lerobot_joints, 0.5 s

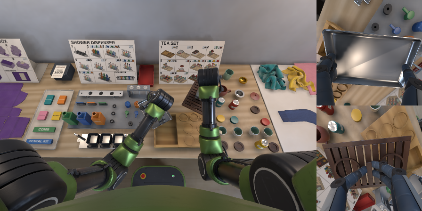R joints -4 6 118 -21 -89 -153, 522 -226 1018, 0 0 -100, -87 50 0, 6, tips 0 -11 144, 12 12 146, -12 12 146. L joints -37 4 107 -37 -92 -121, 464 23 943, 0 0 -100, 86 50 0, 126, tips 0 84 141, 12 -81 143, -12 -81 143. Torso joints 707. Base. Head 0 62. Camera 98 7 1694, 47 0 -88, 0 -100 0
{"right_j1.pos": -3.9, "right_j2.pos": 5.7, "right_j3.pos": 118.4, "right_j4.pos": -20.9, "right_j5.pos": -89.3, "right_j6.pos": -152.5, "right_grip.pos": 5, "right_thumb_x.pos": 0.0, "right_thumb_y.pos": -11.4, "right_thumb_z.pos": 144.2, "right_index_x.pos": 11.5, "right_index_y.pos": 11.6, "right_index_z.pos": 146.0, "right_middle_x.pos": -11.5, "right_middle_y.pos": 11.6, "right_middle_z.pos": 145.9, "left_j1.pos": -36.6, "left_j2.pos": 4.3, "left_j3.pos": 106.8, "left_j4.pos": -36.5, "left_j5.pos": -92.2, "left_j6.pos": -120.8, "left_grip.pos": 100, "left_thumb_x.pos": 0.0, "left_thumb_y.pos": 84.0, "left_thumb_z.pos": 140.7, "left_index_x.pos": 11.5, "left_index_y.pos": -81.2, "left_index_z.pos": 142.9, "left_middle_x.pos": -11.5, "left_middle_y.pos": -81.2, "left_middle_z.pos": 142.9, "t1.pos": 707.4, "forward.pos": 0.0, "left.pos": 0.0, "turn_left.pos": 0.0, "pan.pos": 0.0, "tilt.pos": 62.0}

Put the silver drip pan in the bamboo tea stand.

{"right_j1.pos": -4.1, "right_j2.pos": 5.7, "right_j3.pos": 118.6, "right_j4.pos": -21.1, "right_j5.pos": -89.5, "right_j6.pos": -152.4, "right_grip.pos": 0, "right_thumb_x.pos": 0.0, "right_thumb_y.pos": 6.8, "right_thumb_z.pos": 135.1, "right_index_x.pos": 11.5, "right_index_y.pos": -6.1, "right_index_z.pos": 137.2, "right_middle_x.pos": -11.5, "right_middle_y.pos": -6.1, "right_middle_z.pos": 137.2, "left_j1.pos": -36.4, "left_j2.pos": 4.2, "left_j3.pos": 107.1, "left_j4.pos": -36.4, "left_j5.pos": -92.2, "left_j6.pos": -121.0, "left_grip.pos": 100, "left_thumb_x.pos": 0.0, "left_thumb_y.pos": 103.7, "left_thumb_z.pos": 125.9, "left_index_x.pos": 11.5, "left_index_y.pos": -98.1, "left_index_z.pos": 132.5, "left_middle_x.pos": -11.5, "left_middle_y.pos": -98.1, "left_middle_z.pos": 132.5, "t1.pos": 707.5, "forward.pos": -1.4, "left.pos": 7.3, "turn_left.pos": 0.0, "pan.pos": -0.1, "tilt.pos": 61.9}
